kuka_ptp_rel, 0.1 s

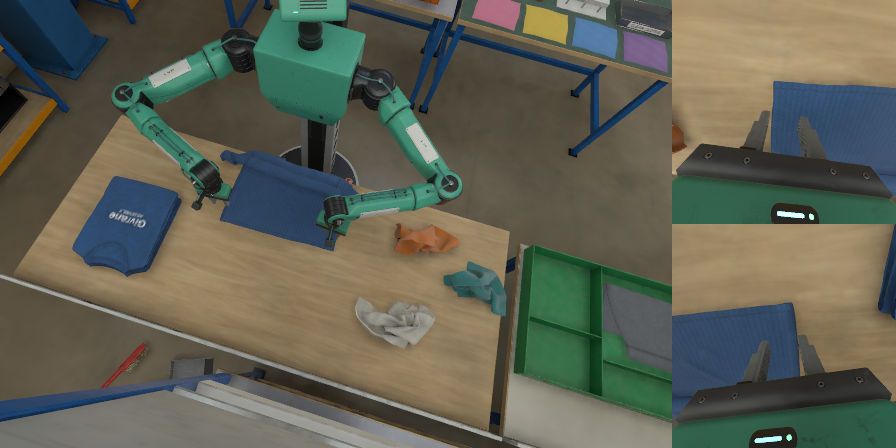R joints 77 47 -86 113 80 -88 61, 523 -200 926, 0 0 -100, 9 -100 0, 39. L joints 72 52 -80 115 78 -90 58, 514 233 927, 0 0 -100, -8 -100 0, 39. Torso joints 656. Base. Camera 963 287 2123, -38 -4 -93, -28 96 8

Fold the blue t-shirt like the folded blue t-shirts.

R: PTP_REL {A1 -0.56, A2 -0.50, A3 -0.23, A4 -0.90, A5 -0.57, A6 0.50, A7 -0.08}
L: PTP_REL {A1 -0.56, A2 -0.38, A3 -0.26, A4 -0.53, A5 -0.65, A6 0.49, A7 0.31}
